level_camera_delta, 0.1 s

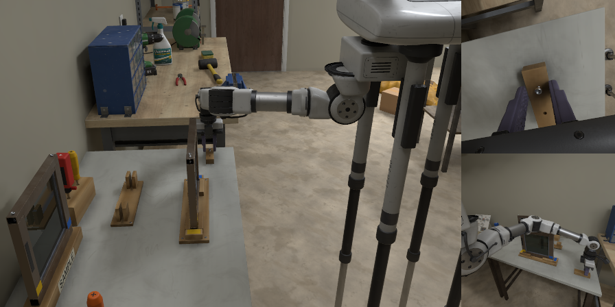R -96 816 1662, 0 100 0, 100 0 5, 30. Base. Camera 852, -1 45 89, 100 1 0

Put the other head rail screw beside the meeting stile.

R500500500500500500470 B500500500
